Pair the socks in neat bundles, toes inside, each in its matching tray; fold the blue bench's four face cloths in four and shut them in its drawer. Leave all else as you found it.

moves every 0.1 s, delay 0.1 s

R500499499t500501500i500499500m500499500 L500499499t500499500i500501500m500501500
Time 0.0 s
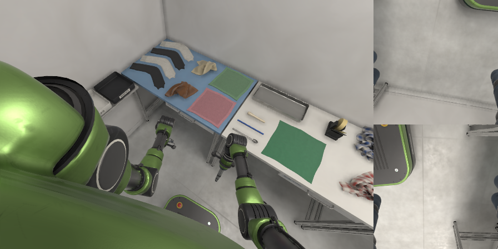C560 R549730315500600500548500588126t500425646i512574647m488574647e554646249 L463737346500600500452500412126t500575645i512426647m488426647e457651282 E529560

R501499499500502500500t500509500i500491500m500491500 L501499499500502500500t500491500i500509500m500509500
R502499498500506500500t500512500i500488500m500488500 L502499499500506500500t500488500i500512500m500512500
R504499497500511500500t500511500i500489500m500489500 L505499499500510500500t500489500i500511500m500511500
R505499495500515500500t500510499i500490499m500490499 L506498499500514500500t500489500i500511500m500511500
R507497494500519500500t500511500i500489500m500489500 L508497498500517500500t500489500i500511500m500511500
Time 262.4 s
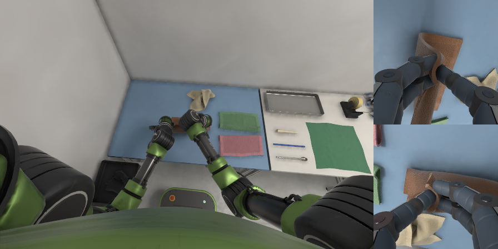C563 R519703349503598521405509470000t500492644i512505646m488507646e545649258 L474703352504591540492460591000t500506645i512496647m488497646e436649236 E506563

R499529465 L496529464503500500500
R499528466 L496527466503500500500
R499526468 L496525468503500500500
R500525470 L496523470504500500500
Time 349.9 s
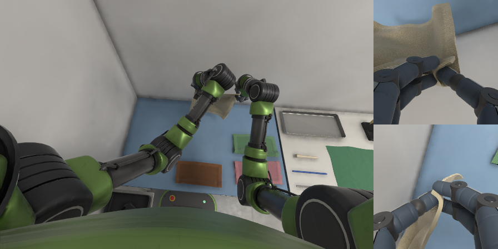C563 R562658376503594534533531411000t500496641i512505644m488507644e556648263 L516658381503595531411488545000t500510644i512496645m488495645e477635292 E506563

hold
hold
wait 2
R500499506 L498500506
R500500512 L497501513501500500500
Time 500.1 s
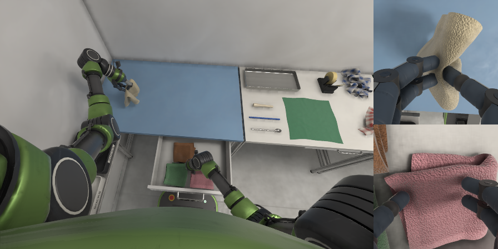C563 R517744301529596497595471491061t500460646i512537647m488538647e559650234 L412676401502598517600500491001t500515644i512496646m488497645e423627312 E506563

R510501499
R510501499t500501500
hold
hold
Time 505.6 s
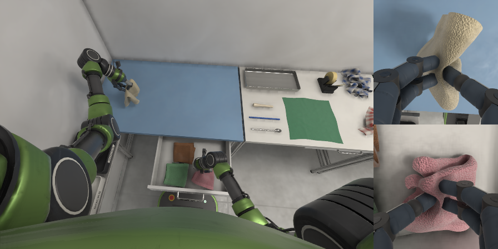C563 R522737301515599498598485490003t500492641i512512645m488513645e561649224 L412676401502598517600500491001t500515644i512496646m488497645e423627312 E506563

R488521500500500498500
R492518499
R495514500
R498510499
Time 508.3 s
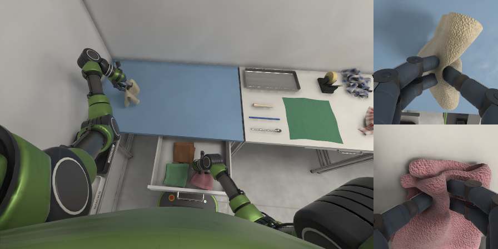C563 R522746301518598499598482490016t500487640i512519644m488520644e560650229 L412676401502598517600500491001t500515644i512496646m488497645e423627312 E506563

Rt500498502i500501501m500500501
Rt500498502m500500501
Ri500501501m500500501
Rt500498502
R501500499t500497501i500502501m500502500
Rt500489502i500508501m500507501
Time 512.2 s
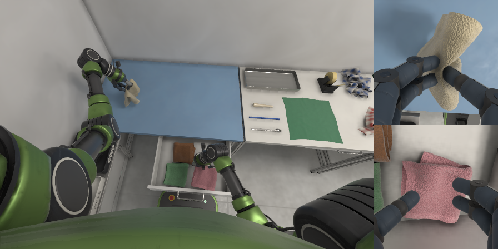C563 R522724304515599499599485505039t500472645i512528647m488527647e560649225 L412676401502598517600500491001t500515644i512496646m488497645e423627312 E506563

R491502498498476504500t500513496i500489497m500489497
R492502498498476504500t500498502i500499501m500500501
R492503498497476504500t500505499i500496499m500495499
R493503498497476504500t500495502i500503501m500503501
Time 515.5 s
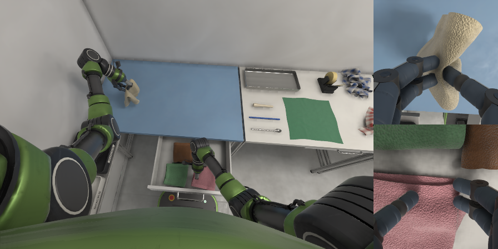C563 R513744302500600500506500600039t500471645i512528647m488528647e550650250 L412676401502598517600500491001t500515644i512496646m488497645e423627311 E506563

R501510499
R500508500
hold
hold
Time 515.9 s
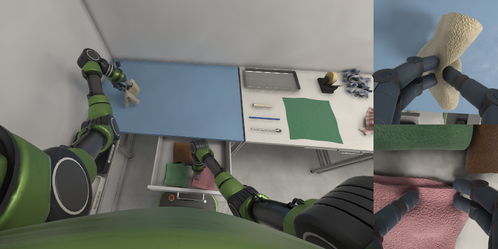C563 R513747302501600500505500600039t500472645i512528647m488528647e549650252 L412676401502598517600500491001t500515644i512496646m488497645e423627311 E506563

R501502499t500499501
hold
Rm500501500
Rt500503501i500495500m500496500
Rt500505500m500495500
Ri500495500
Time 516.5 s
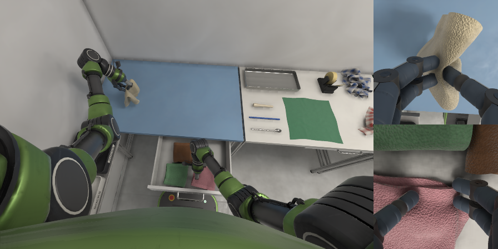C563 R513747302500600499505501600037t500472646i512526647m488527647e549650252 L412676401502598517600500491001t500515644i512496646m488497645e423627311 E506563

Rt500506500i500495500m500495500
Ri500495500m500495500
Rt500505500i500495500m500495500
Rt500505500i500495500m500495500
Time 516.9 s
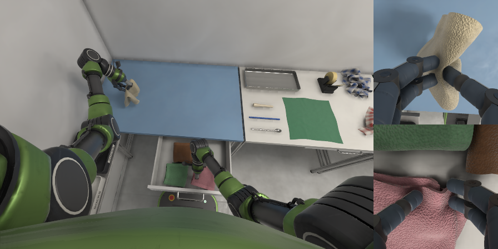C563 R513747302500600499505501600027t500477646i512520647m488521647e549650252 L412676401502598517600500491001t500515644i512496646m488497645e423627312 E506563

Rt500505500i500495500m500495500
Rt500505500i500495500m500495500
Rt500502500i500495500m500494500
Rt500499500i500495500m500494500
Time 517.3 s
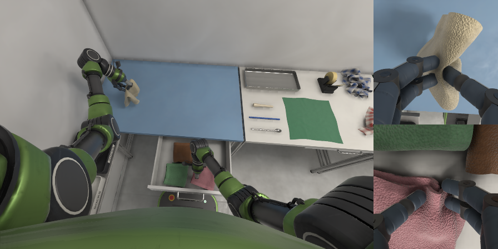C563 R513747302500600499505501600018t500481645i512515647m488517647e549650252 L412676401502598517600500491001t500515644i512496646m488497645e423627312 E506563

Ri500494500m500494500
Ri500494499m500493499
Ri500494499m500493499
Ri500494499m500493499
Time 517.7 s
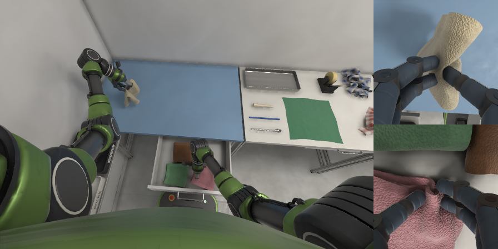C563 R513747302500600500505500600014t500480645i512509647m488511647e549650252 L412676401502598517600500491001t500515644i512496646m488497645e423627311 E506563

Ri500495500m500494499
Ri500495500m500493499
Ri500495500m500493499
Rt500499500i500495499m500493499
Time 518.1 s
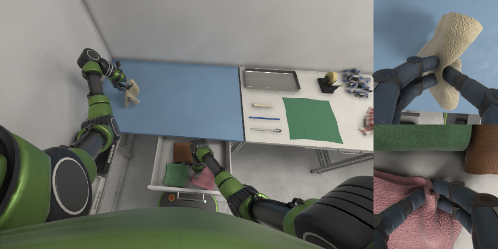C563 R513747302500600500505500600010t500479645i512505647m488508648e549650252 L412676401502598517600500491001t500515644i512496646m488497645e423627311 E506563

Rt500500501i500498499m500497499
R501502498t500513496i500490495m500489494
Rt500524490i500482490m500480489
Rt500532483i500476485m500474484
Rm500475485
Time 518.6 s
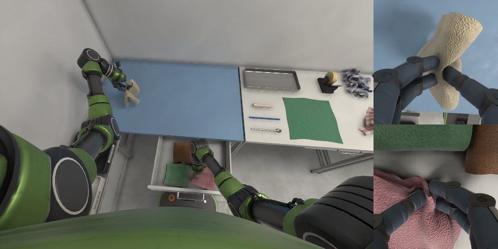C563 R513747302500600500505500600004t500482644i512500646m488504646e549650252 L412676401502598517600500491001t500515644i512496646m488497645e423627311 E506563

Rt500528485i500479487m500476486
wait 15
R501496499
R502490499
R502485499
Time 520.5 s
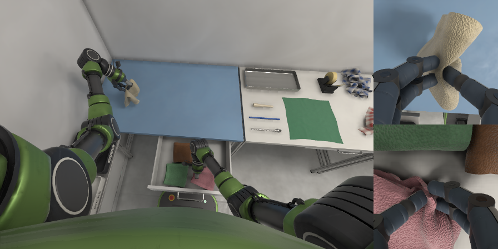C563 R513747302500600500505500600002t500483643i512500645m488504646e549650252 L412676401502598517600500491001t500515644i512496646m488497645e423627311 E506563

R503483499
R504482499500502500500
R506482498500504500500
R508481499500505500500
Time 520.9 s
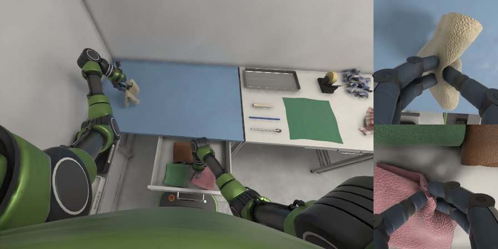C563 R514741302500600500506500600002t500483643i512500645m488504646e551650249 L412676401502598517600500491001t500515644i512496646m488497645e423627311 E506563

R510481500500506500500
R512481500500506500500
R513481500500506500500
R510486500
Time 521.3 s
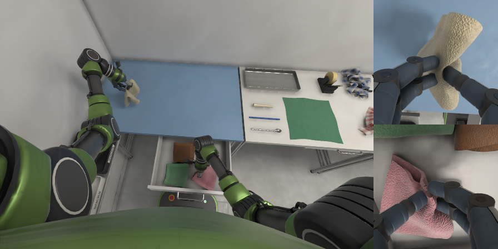C563 R517735302500600500512500599002t500483643i512500645m488504646e553651245 L412676401502598517600500491001t500515644i512496646m488497645e423627311 E506563

hold
R503497499
hold
hold
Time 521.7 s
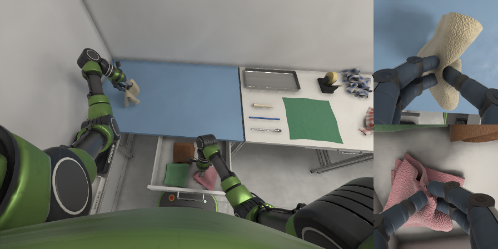C563 R519732302500600500515500599002t500483643i512500645m488504646e554651243 L412676401502598517600500491001t500515644i512496646m488497645e423627311 E506563

hold
R503497495500503500500
R505495491500506500500
R507494488500508500500
R507495489500509500500
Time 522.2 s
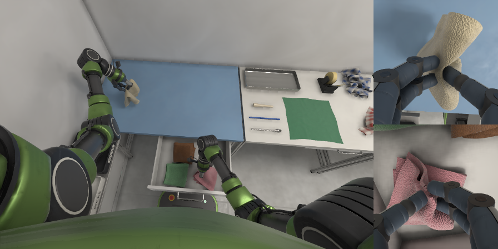C563 R520731300500600500518500598002t500483643i512500645m488504646e554651242 L412676401502598517600500491001t500515644i512496646m488497645e423627311 E506563

R506497492500509500500
R504499495500510500500
R503504498500509501500
R502510501500509500500
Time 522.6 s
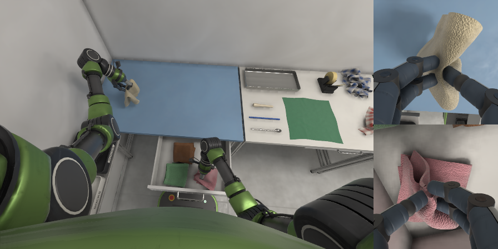C563 R521731298501600500529500596001t500483643i512499645m488504646e556651238 L412676401502598517600500491001t500515644i512496646m488497645e423627311 E506563

R502517504500508500500
R501521506500507500500
R501521506501505500500
R500519506
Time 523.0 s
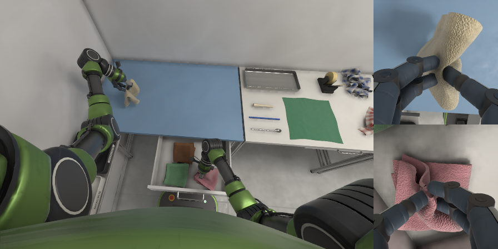C563 R522736300500600500537500593001t500483643i512499645m488504646e555651239 L412676401502598517600500491001t500515644i512496646m488497645e423627311 E506563

R500517505
R499515506
R498514506
R498512505
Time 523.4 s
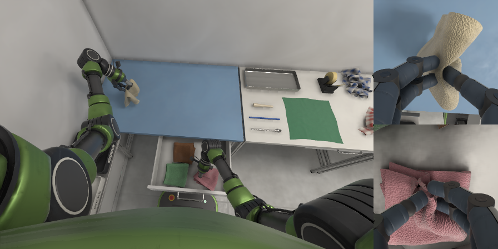C563 R522742302501600500538500592001t500484643i512499645m488504646e554651242 L412676401502598517600500491001t500515644i512496646m488497645e423627311 E506563

R498508504
hold
hold
hold
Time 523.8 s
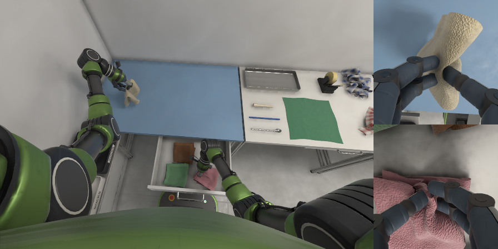C563 R521745303501600500538500592001t500484643i512500645m488504646e553651246 L412676401502598517600500491001t500515644i512496646m488497645e423627311 E506563

R501500500t500526487
R501500501t500517492i500491493m500487492
R502500501t500500499i500513500m500509499
R502500501t500487502i500527501m500523500
R502500501t500483503i500529501m500526500
R501500501t500482503i500524501m500521500
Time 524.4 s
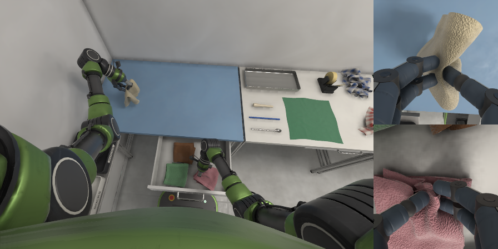C563 R521745303500600500538500592012t500482642i512510645m488512646e553651246 L412676401502598517600500491001t500515644i512496646m488497645e423627311 E506563

R501500501t500487502i500511500m500510500
R501499501t500491501i500503500m500502500
R502499502
R502498502t500497501i500499501
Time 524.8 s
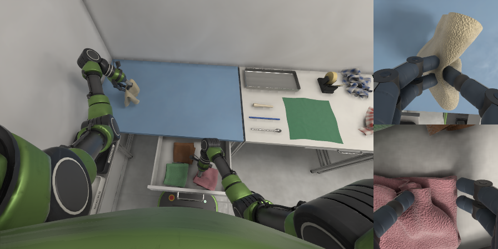C563 R521744304500600500538500592049t500465645i512531646m488531646e553650247 L412676401502598517600500491001t500515644i512496646m488497645e423627311 E506563

R502497502t500499501
R501495501t500501501
R499492500t500503500i500499500
R496488499t500504500
